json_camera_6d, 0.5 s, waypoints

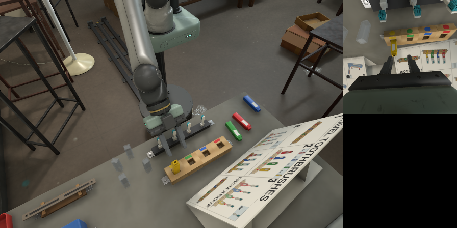R 14 102 646, 35 90 26, 87 -42 26, 41. Camera 688, -6 -62 -78
{"arm": {"position": [0.014, 0.102, 0.646], "rotation": [-0.338, -0.133, 0.932, 0.872, -0.416, 0.257], "gripper": 0.041}}

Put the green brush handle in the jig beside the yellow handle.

{"arm": {"position": [0.186, 0.060, 0.719], "rotation": [-0.406, -0.609, 0.682, 0.907, -0.363, 0.215], "gripper": 0.041}}
